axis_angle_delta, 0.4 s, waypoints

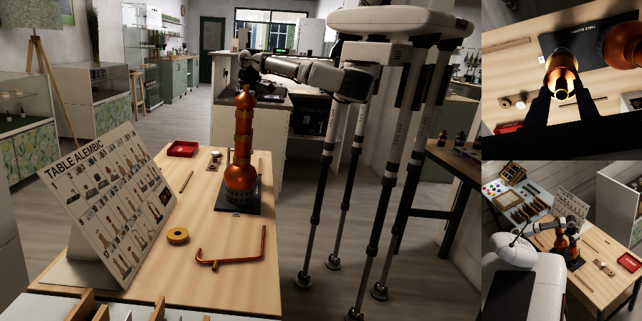R 653 -188 241, 0 0 -100, 71 70 0, 34. Base. Camera 1415 631 511, -63 -69 -35, -75 66 6

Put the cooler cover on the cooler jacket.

position: 0.0 0.0 6.9; rotation: -0.34 -0.89 0.29 0.1; gripper: 7.4
base: 0.0 0.0 0.0
